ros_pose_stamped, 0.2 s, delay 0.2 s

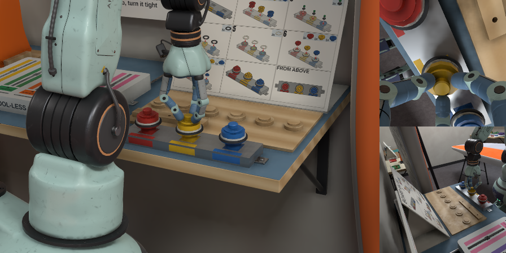R 306 104 929, 0 0 -100, 77 -64 0, 22, tips 0 -19 147, 17 10 147, -17 10 147. Camera -546 -739 1431, 65 64 -41, 69 -72 -4
pose: {position: {x: 0.3063, y: 0.1043, z: 0.9285}, orientation: {x: -0.906, y: -0.423, z: 0.002, w: 0.002}}
gripper: {position: 0.0224}
thumb: {thumb_x: 0.0000, thumb_y: -0.0185, thumb_z: 0.1469}
index: {index_x: 0.0168, index_y: 0.0099, index_z: 0.1470}
middle: {middle_x: -0.0167, middle_y: 0.0099, middle_z: 0.1471}

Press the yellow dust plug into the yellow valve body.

pose: {position: {x: 0.3064, y: 0.1043, z: 0.9175}, orientation: {x: -0.906, y: -0.423, z: 0.002, w: 0.002}}
gripper: {position: 0.0079}
thumb: {thumb_x: 0.0000, thumb_y: -0.0044, thumb_z: 0.1403}
index: {index_x: -0.0002, index_y: 0.0001, index_z: 0.1373}
middle: {middle_x: 0.0003, middle_y: 0.0000, middle_z: 0.1374}
